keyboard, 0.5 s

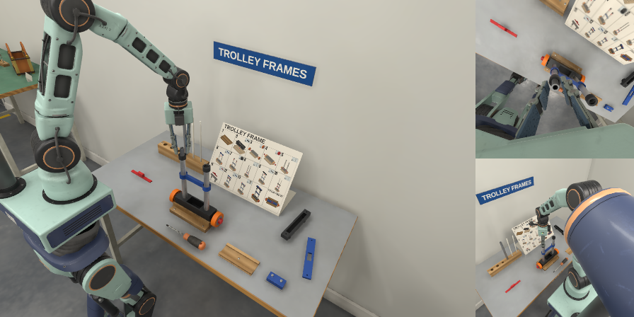R -178 647 923, 1 100 1, 98 -1 20, 30. Base. Camera 974, 3 60 80, 100 -6 0

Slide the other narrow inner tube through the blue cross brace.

> r29 w4 z10
